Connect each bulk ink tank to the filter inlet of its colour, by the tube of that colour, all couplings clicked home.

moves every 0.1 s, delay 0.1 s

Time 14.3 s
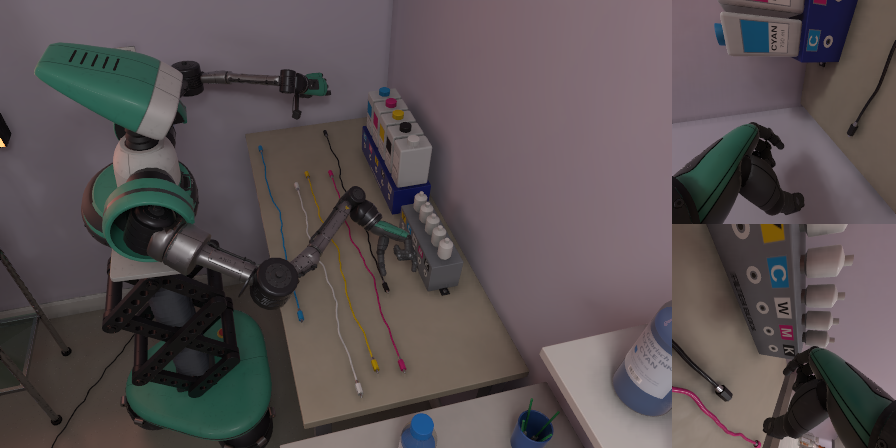C544 R541763478514567427598500519044t515504625i515583626m506544575r490540566l479539560e465728436 L482743661485564575402499481045t515494624i515412625m506456575r490460566l479461560e381710633

R503511501t500510500i500488500 L531548507t500488500i500513500
R503511500t500509500i500495500 L529545506t500490500i500512500
R503510500t500509500i500495500 L527541506t500491500i500504500
R503508500499500500500t500510500 L521532505i500504500e522512489
R502506500t500503499i500493499l500500499 L515523503t500498500i500503500
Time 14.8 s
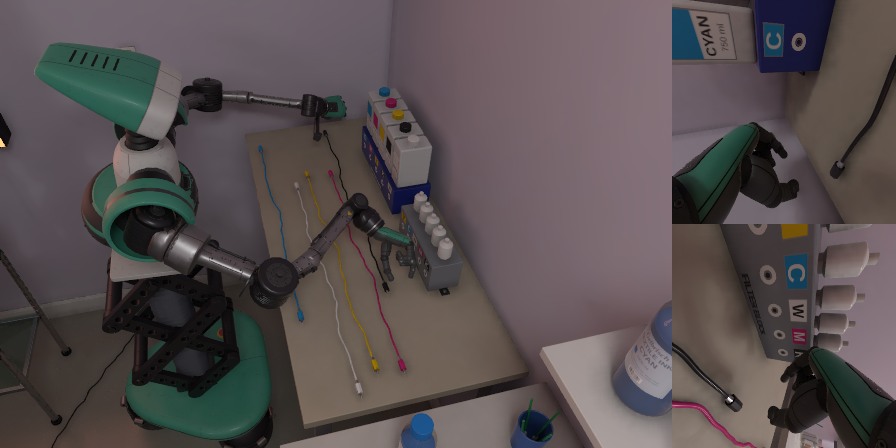C544 R543768479514567427598500518023t515519625i515571626m506543574r490540566l479539560e464730438 L497766664485564575402499481020t515477624i515429625m506457574r490460566l479461560e396721627

Rt501518496i502479494m500500497r500501498l500500498 L508510502t500498499i500505499
Rt500502500i499500500m500501500r500501500l500500499 L502503500t501484496i502518496m500500497r500500498l500500498
Rt500513497i501491497m500500499r500500499l500500499 Lt500496499i500504499m500500499r500500499l500501500
Rt499494502i498512503m500500502r500500501l500500501 Lt501486497i501512497m500500498r500500498l500500498
R500500500i499507501 Lt499508502i498490502m500500502r500500501l500500501
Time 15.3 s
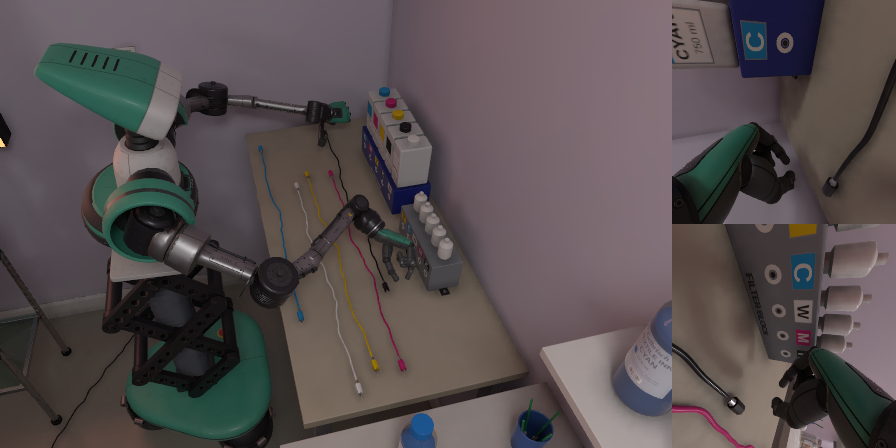C544 R543770479514567427598500519008t516530623i516561624m506544574r490540565l479539559e464730439 L500770665486564575402500481003t516466622i517441623m506457573r490460565l479461559e400723624

Ri499509502m500500501
R496502502500499500500 L497501498
R489506504500498499500 L490504494499499500500
R480511506500497499500 L482509490499498500500
R473516508501496500500 L475514486500497500500
